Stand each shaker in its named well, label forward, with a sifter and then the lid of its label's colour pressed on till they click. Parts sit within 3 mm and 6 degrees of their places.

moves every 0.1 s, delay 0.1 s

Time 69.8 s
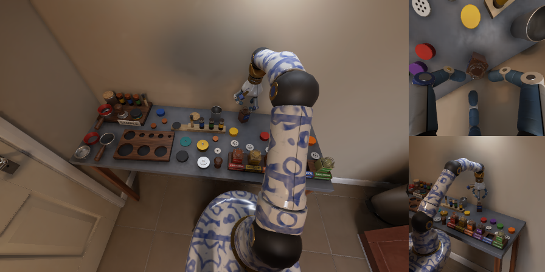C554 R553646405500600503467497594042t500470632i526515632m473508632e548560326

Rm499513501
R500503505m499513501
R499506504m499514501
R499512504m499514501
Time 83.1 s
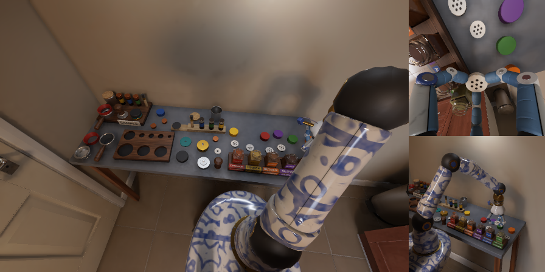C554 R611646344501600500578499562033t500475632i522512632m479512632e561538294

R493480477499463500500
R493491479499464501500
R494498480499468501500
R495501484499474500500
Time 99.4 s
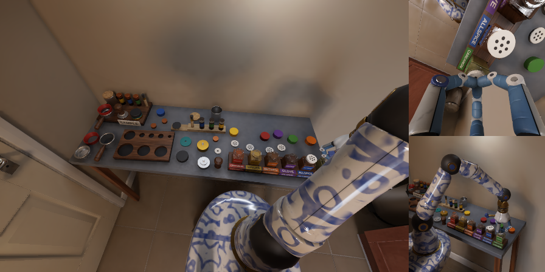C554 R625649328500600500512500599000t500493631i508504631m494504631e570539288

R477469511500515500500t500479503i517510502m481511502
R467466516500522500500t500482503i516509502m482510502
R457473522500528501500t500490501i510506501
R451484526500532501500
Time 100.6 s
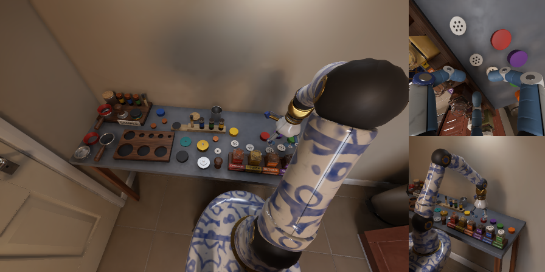C554 R578656353500600499594500534044t500470633i526515633m474515633e551539300

R499509501
R500504500
hold
hold
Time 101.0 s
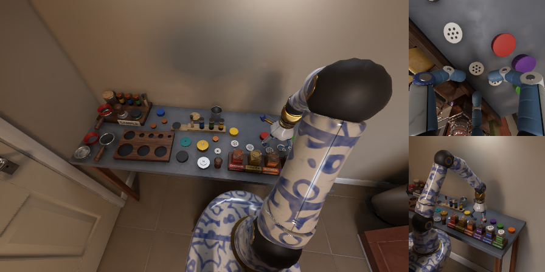C554 R578659354500600500594500533044t500470633i526515633m474515633e551540301

hold
R500504500
R500509500
R500517501
R500524501
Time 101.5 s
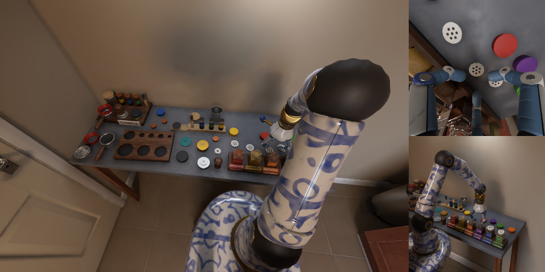C554 R578662354500600500594500533044t500470633i526515633m474515633e552541304

R500527500
R501525500
R501519500
R500512501
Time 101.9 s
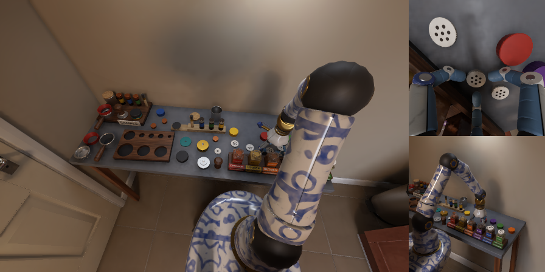C554 R578673354500600500594500533044t500470633i526515633m474515633e554546310

R499505500
R499503500
Rt500506500i496498500m505497500
Rm509495500
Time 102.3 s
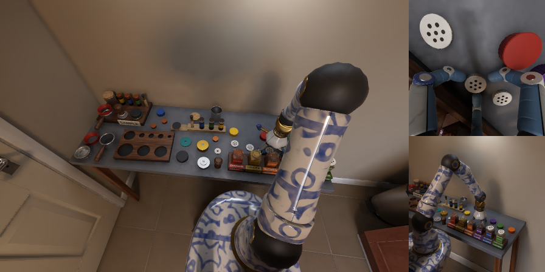C554 R578675354500600500594500533044t500470632i526515632m474515632e554547311

Ri496498500m504498500
Rt500503501i496498501m501500501
Rt500499500i499499500m501499500
Rt500501499i496497498m504497498
Rt500503497i494496496m507496496
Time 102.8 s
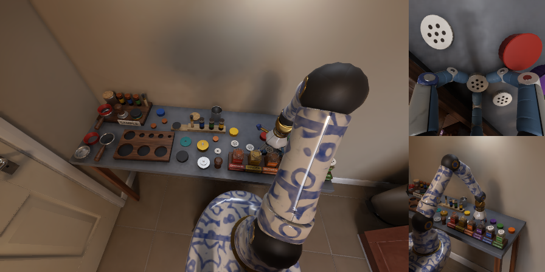C554 R578675354500600500594500533035t500475632i523513632m478512632e554547311

Rt500504498
Ri494497498m506497498
Ri495497498m505497498
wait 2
R500494500
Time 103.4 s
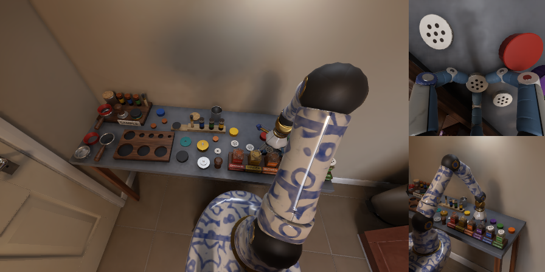C554 R578675354500600500594500533033t500475631i522513631m480512631e554547311

R500484499500499500500
R499468496500494500500
R498456492500488500500
R496450486500479500500
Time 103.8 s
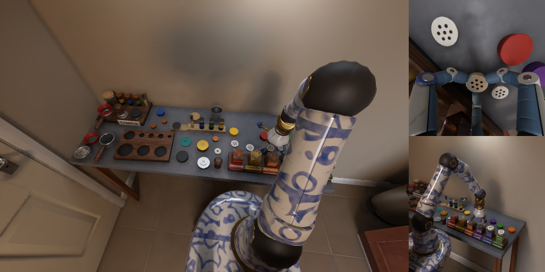C554 R577665353500600500592500539033t500475631i522513631m479512631e552540302

R494448481499470500500
R492447478499464499500
R491447476499462499500
R492453476499461500500
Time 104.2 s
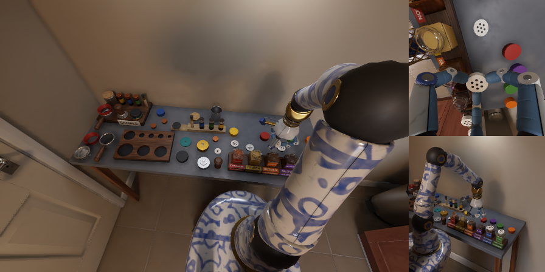C554 R574643345501600501566499576033t500475631i522512631m479512631e547531281

R492461477498462500500
R494481481498469500500
R495502487499477500500
R497523493499486500500
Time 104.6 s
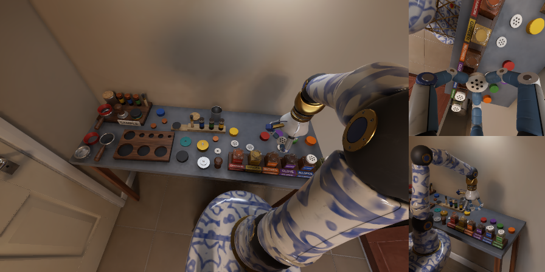C554 R572630336501600501521499598033t500475631i522512631m479512631e544528269

R499535497499494500500
R500532500
R500522500
R500511499
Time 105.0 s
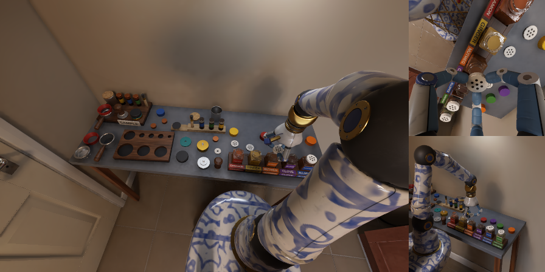C554 R571643335501600499512500599033t500475631i522512631m479512631e546530276

hold
R500500500
hold
hold
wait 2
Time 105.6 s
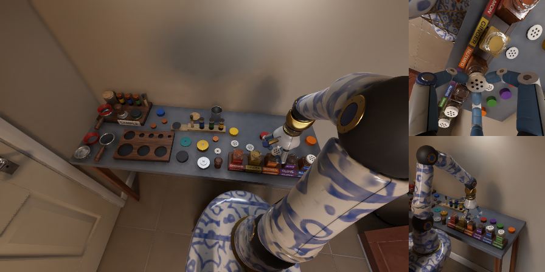C554 R571645335501600500512500599033t500475631i522512631m479512631e546530277

R501505500499500501500
R502510500498500501500m505496498
R502511500
R501508500
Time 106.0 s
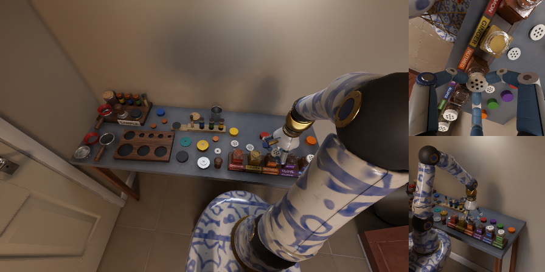C554 R571648335500600498512502599033t500475631i522512631m479511631e547531280

R500506500
R500506500
R500505500
R500503500t500503499i496498499m504497498
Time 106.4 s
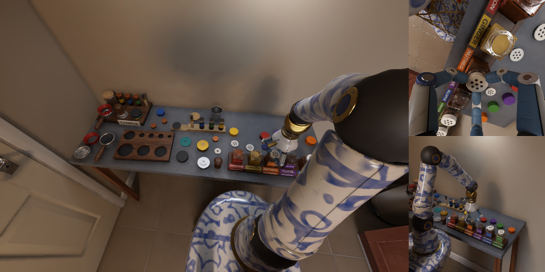C554 R571651335500600498512502599033t500475631i522512631m479511631e548531282

Rt500501500i499499500m501499500
R499500500t500499500i501500500m499500500
Rt500499500i501501500m499501500
Rt500498500i502501500m498501500
Rt500498500i502502500m498502500
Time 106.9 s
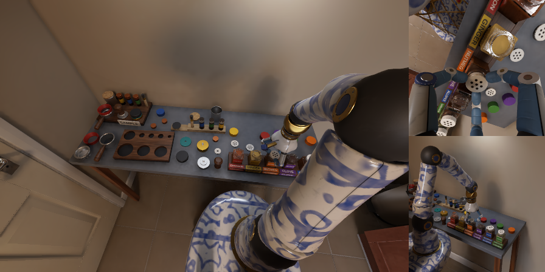C554 R571651335500600498512502599039t500472632i524514632m477513632e548531282

Rt500498500
R500498500m498501500
R499492500501500500500t500499500m498501500
R499486500502500500500t500504501i499499501m502500501
R499489500t500506501i497498501m504499501
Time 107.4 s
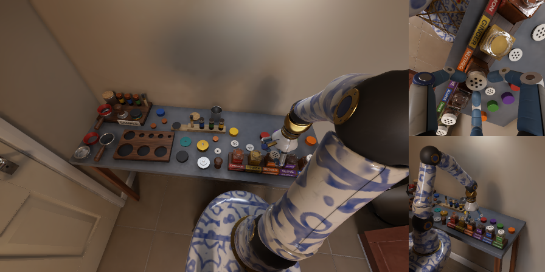C554 R571647335500600500512500599039t500473632i525514632m476513632e547530279

R500495501
Rt500504500i496498500m504497500
Ri496498500m504497500
Rt500502500i496498500m504497500
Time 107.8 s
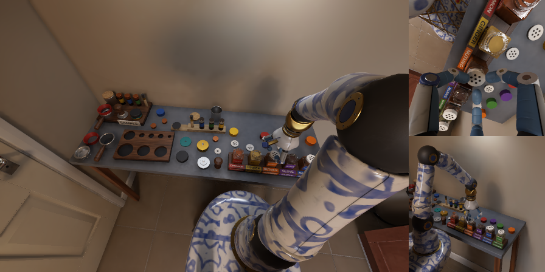C554 R571646335500600500512500599029t500478633i521512633m481511633e547530278

Rt500503500i496497500m505498500
Rt500503500i496497500m505498500
Rt500504500i496497500m505498500
R500501500t500504500i496498500m505497500
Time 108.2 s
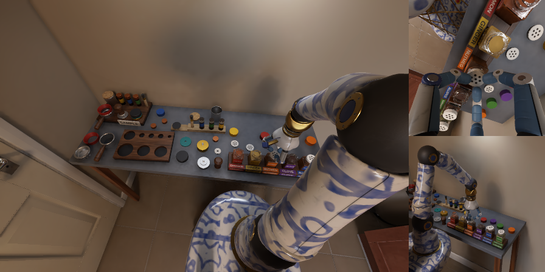C554 R571646335500600500512500599019t500481633i516509633m486508633e547530278

R500502500t500504500i495498500m504497500
R500503500t500504500i495498500m505497500
R500504500t500504500i496497500m505497500
R500505500t500505500i496497500m505497500
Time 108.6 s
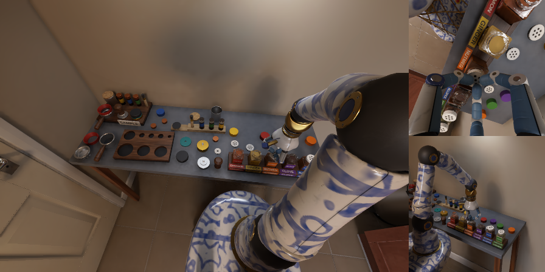C554 R571648335500600500512500599008t500487633i511506633m492505633e547530279

R500507500t500505500i496497500m505497500
R500509500t500505500i495498500
R500512501t500504500i496498500
R500514501500500500500t500504501
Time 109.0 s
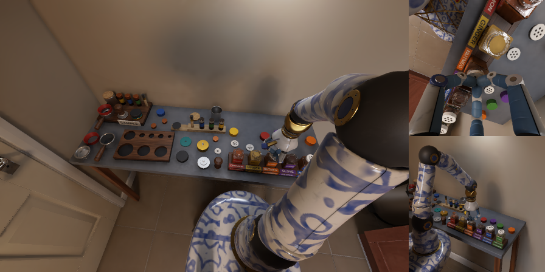C554 R571649336500600500512500599000t500491632i508504632m495503632e548531281

R500515501i496498500
hold
R500515501
hold
Rm500500501
Ri500500501
R500510500
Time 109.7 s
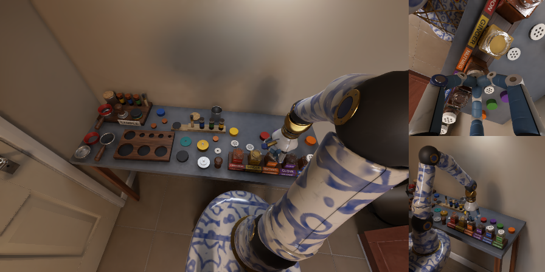C554 R571649336500600501512499599000t500492632i508505632m494504632e548531281

R499504501t500496501i502502501m495502501
R497494504500504500500t500489501i508504501m488506501
R494483508500510500500t500481501i515508501m482510501
R489474513500519500500t500481500i516509500m483510500
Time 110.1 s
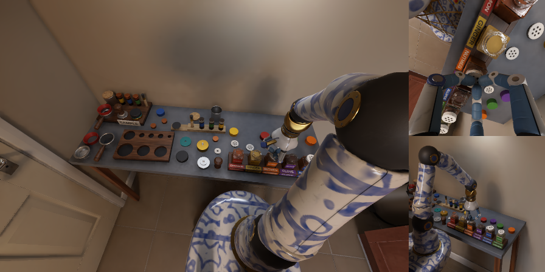C554 R570645337500600500519500598020t500481633i515509633m484509633e546530278

R485475520500527500500t500486501i513508500m487507500
R482490527500534500500t500493501m493504500
R480508529500538501500t500498500
R479528530500539501500t500500499
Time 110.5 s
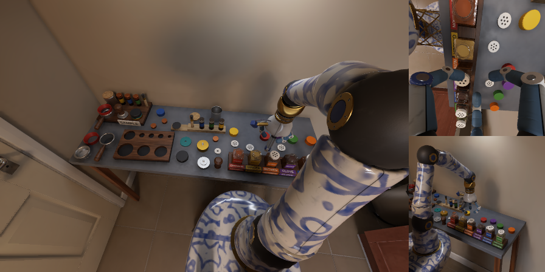C554 R562641347500600500562500578048t500468634i527516633m472516633e545531283

R480542529501536501500
R484549524501529500500
R488548517501522500500
R494537509501513500500
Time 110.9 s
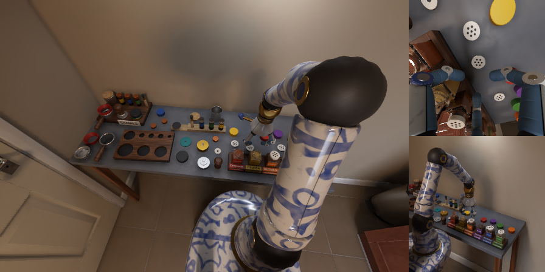C554 R555662358500600499591500542048t500468633i528516633m472516633e544539301

R498525503501505500500
R500512500
hold
R500501499
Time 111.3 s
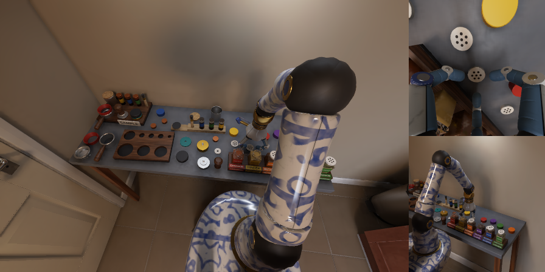C554 R555667358500600500592500540048t500468633i528516633m472516633e543542306

hold
hold
hold
R501504500
R501508501
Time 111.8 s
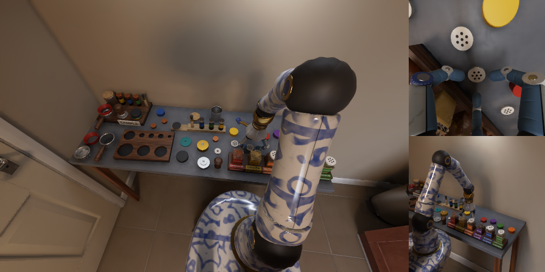C554 R555667358500600500592500540048t500468633i528516633m472516633e544542306

R500514501
R500517500
R500515500
R500510500
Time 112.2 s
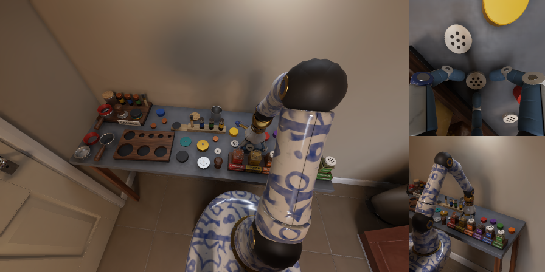C554 R555674358500600500592500540048t500468633i528516633m472516633e544545310

R500505500
hold
Ri500499500
Rt500505500i495497500m505497500
Rt500511501i490494501m510494501
Rt500500501i498499500m502499500
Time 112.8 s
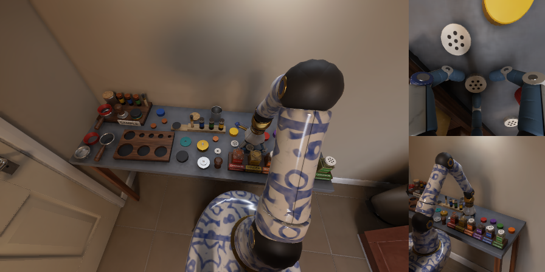C554 R555675358500600500592500540039t500473632i524514632m476514632e544546311

Rt500503499i495497498m505497498
Rt500504497i493496496m507496496
hold
Rt500504499
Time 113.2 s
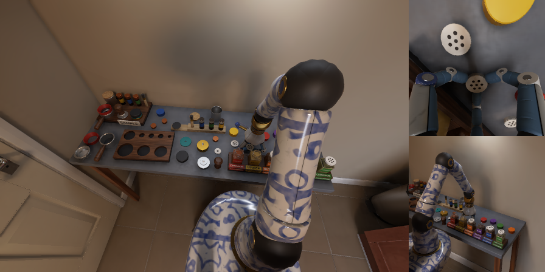C554 R555675358500600500592500540033t500475631i521512631m479512631e544546311

hold
hold
R500494500
R500486500
R500473499
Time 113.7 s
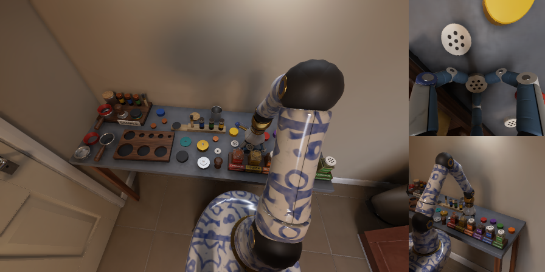C554 R555673358500600500592500540033t500475632i521512631m479512631e544544309

R500461498500498500500
R500454493500491500500
R499452488500485500500
R498452483499477500500
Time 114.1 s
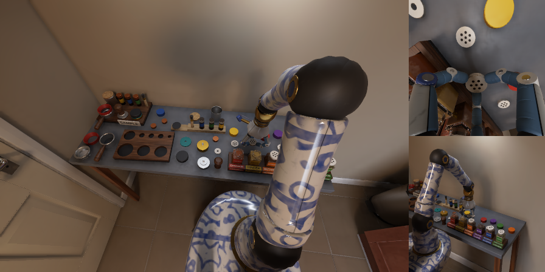C554 R555656356500600501588500548033t500475632i521512631m479512631e543536295

R498456478499469499500
R498466475499465499500
R498479473499464500500
R498491475498464500500
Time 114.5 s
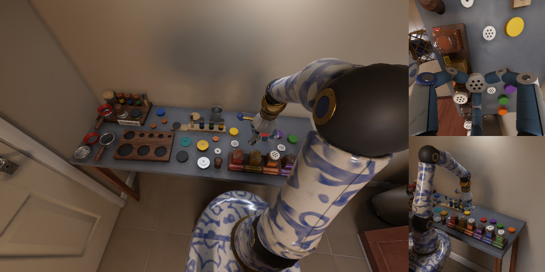C554 R554640347501600501558499581033t500475632i521512631m479512631e542530278

R498498477499467500500
R498501482499474500500
R499504487499482500500
R500509493499490500500
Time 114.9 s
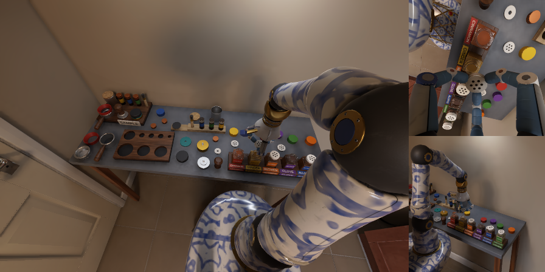C554 R553638338500600500518500598033t500475632i521512631m479512631e542529272

R500513497
R500513500
R500509500
R500505500
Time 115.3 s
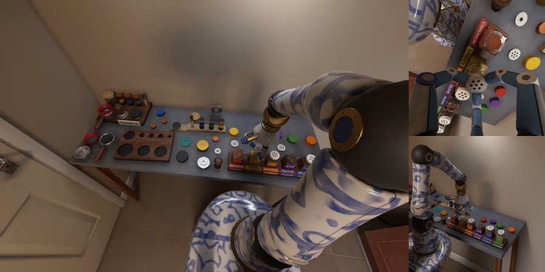C554 R553644337500600500512500599033t500475632i521512631m479512631e542529274

hold
hold
R500500500
Rt500504498i495497498m505496498
hold
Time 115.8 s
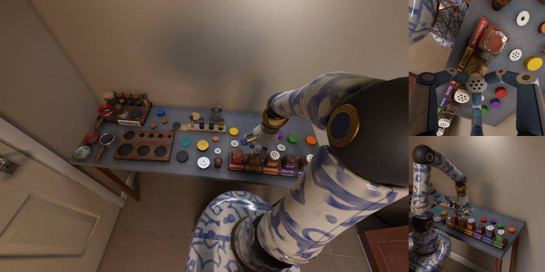C554 R553644337500600500512500599033t500475632i521512631m479512631e542529275

hold
R501506500499499500500
R502511500499499501500
R502511501499500501500
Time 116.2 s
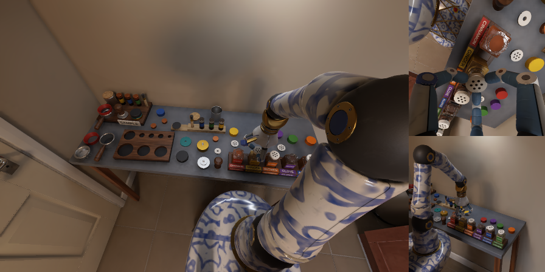C554 R553647337500600499511501599033t500475632i521512631m478512631e543530277

R501508500
R500506500
R500506500
R500505500
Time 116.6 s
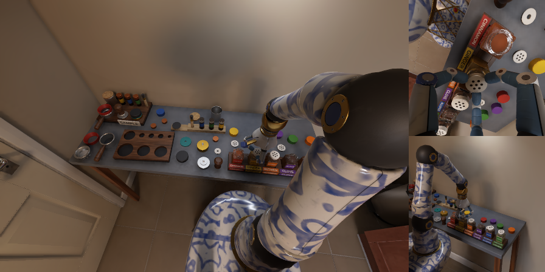C554 R553650337499600498512502599033t500475632i521512631m478512631e543530280

R500503500t500503499i496498499m504497498
Rt500501500i499499500m502499500
R500500500t500499500i501500500m499500500
Rt500499500i501501500m499501500
Rt500498500i501501500m498501500
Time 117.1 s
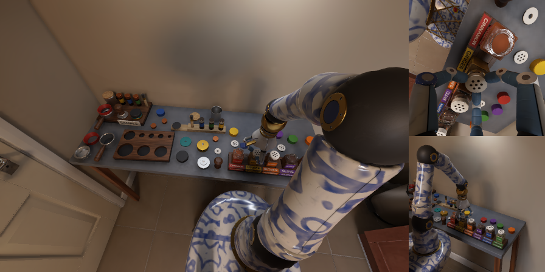C554 R553651337500600498512502599037t500473632i522512632m477513632e543530280

Rt500498500i502502500m498502500
Rt500498500m498501500
Ri502501500
R500495500501500500500t500499500i502501500m499501500
R499487500t500502501i500500501m500501501
R499487499501500499500t500506501i496498501m504499501
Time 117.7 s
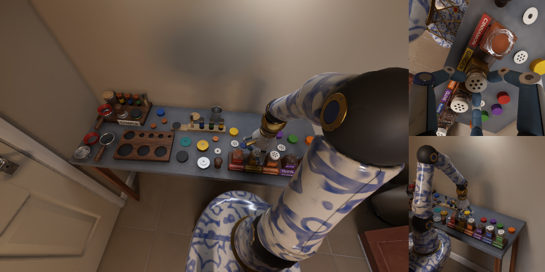C554 R553648337500600499512501599041t500471632i525514632m475514632e543530278

R500493500
R500498501t500504500i496498500m504497500
Rt500503500i495497500m504497500
Rt500503500m504497500
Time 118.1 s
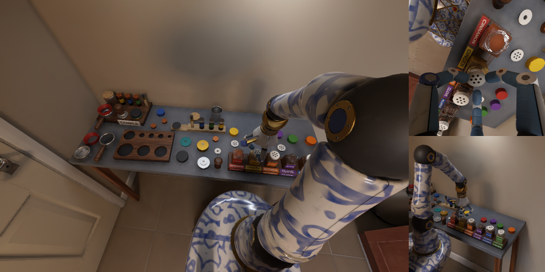C554 R553646337500600500512500599030t500477633i520511633m480512633e542530277

Rt500503500i495497500m504498500
Rt500503500i495497500m505498500
Rt500504500i495497500m505498500
Rt500504500i495497500m504497500
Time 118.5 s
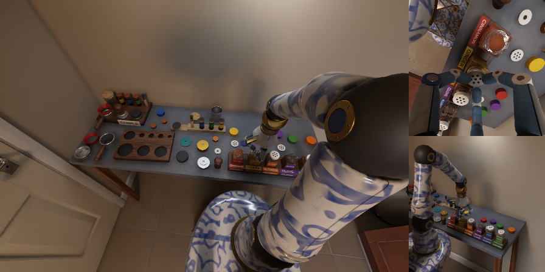C554 R553646337500600500512500599019t500481633i514508633m485509633e543530277

R500501500t500504500i495497500m504497500
R500502500t500505500i495497500m504497500
R500503500t500505500i495497500m505497500
R500505500t500505500i495497500m505497500
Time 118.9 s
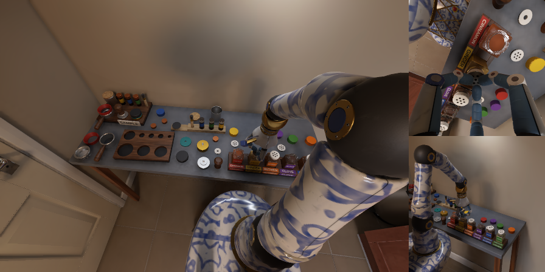C554 R553647337500600500512500599008t500486633i509505633m489506633e543530277

R500507500t500505499i495497499m505497499
R500508500t500505499m505497499
R500511500t500505500i498499500
R500513500m504498500
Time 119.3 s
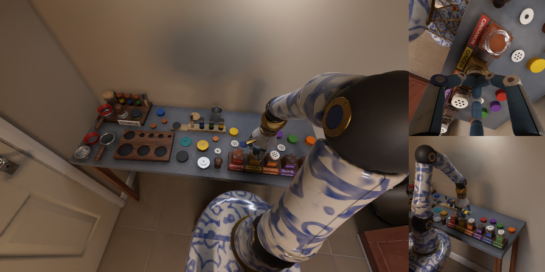C554 R553649337500600500512500599000t500491632i506503632m492504632e543530279

R501514501
R501515501
hold
hold
R500510501i500500501m500500501
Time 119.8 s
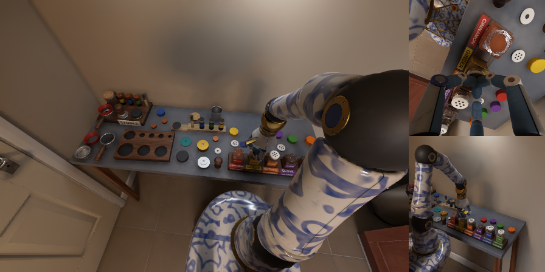C554 R553649338501600500512500599000t500491632i506503632m492504632e543530280

R500504501t500497501i504503501m497502501
R497495506500496501500t500490500i511506500m492505500
R492485513500492500500t500482502i517510500m485509500
R484482524500484500500t500481501i517510500m484509500
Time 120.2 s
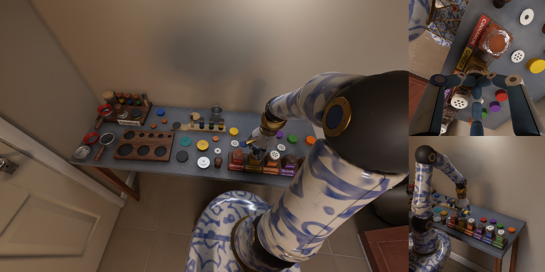C554 R552647339500600500508500600013t500485633i512507632m488507632e542530278

R478490535500477500500t500487501
R474512544500473500500t500495499i506503500
R473534545500472500500i502501500
R477546537501477500500
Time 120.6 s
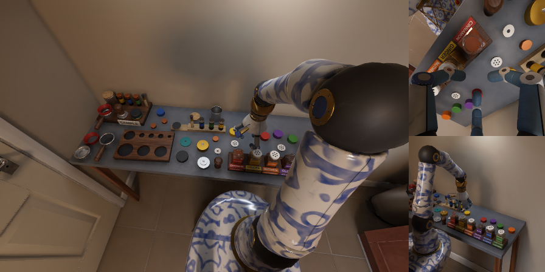C554 R543648354500600499474501596044t500470633i526515632m474515633e542535294

R484547526501484501500
R491536513501491501500
R497523505
R500511500
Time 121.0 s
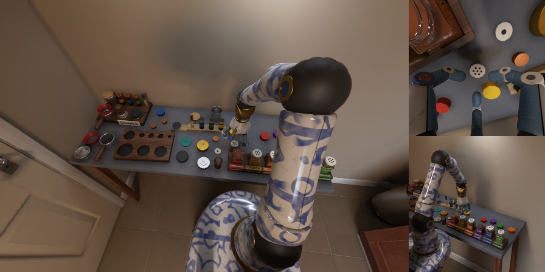C554 R536665364500600499454501589044t500470633i526515632m474515633e542543308

R501504500
hold
hold
hold
R500504500
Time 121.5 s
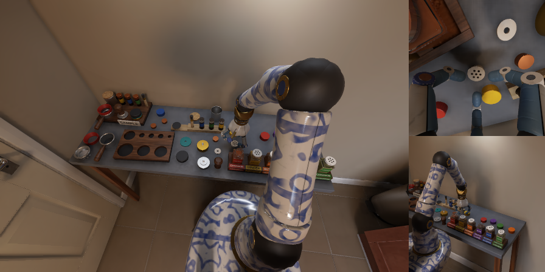C554 R537667364500600500454500589044t500470633i526515632m474515633e542544309

R500509500
R500515500
R500517500
R500515500
